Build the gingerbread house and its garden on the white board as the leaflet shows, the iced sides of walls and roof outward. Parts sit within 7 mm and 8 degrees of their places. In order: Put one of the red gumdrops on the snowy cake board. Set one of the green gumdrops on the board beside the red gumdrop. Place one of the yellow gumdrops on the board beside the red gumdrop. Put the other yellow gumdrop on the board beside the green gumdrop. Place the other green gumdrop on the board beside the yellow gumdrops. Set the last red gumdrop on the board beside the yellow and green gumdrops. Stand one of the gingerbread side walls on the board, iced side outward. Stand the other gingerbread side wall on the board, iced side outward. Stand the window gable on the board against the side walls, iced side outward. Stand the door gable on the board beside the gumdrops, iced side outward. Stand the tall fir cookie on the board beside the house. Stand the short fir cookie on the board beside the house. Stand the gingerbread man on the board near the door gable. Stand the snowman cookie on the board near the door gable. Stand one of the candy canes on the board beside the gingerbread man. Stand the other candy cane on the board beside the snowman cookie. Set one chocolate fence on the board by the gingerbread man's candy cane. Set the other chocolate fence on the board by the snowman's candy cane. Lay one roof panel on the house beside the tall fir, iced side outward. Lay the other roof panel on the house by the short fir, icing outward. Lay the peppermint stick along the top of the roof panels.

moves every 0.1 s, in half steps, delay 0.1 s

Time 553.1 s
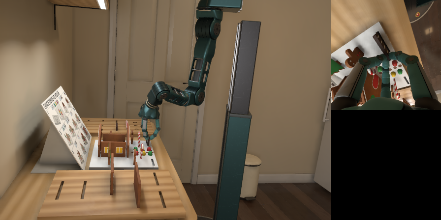C514 R486616585499600496564497423003t500494652i514508652m494504652e540569623

R500508500506500501500
R501510496508500502500
R501512496508500502500
R500500502498500500500
R500500502496500497500
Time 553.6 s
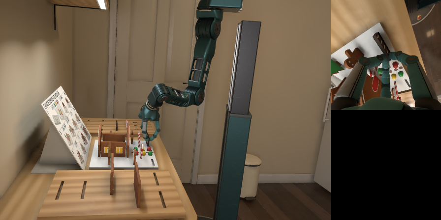C514 R486617585498600501564502423003t500494652i514508652m494504652e540569622

R498502502
hold
hold
hold
R502492502
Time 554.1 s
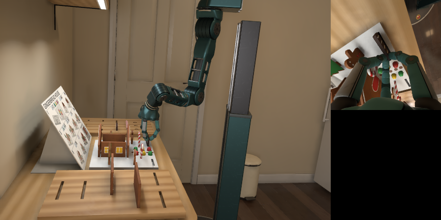C514 R486617585499600500564500423003t500494652i514508652m494504652e539569622

R502484502498498500500
R500480502492498498500
R500482502487500495500
R502486502487500495500
R502492502492500498500
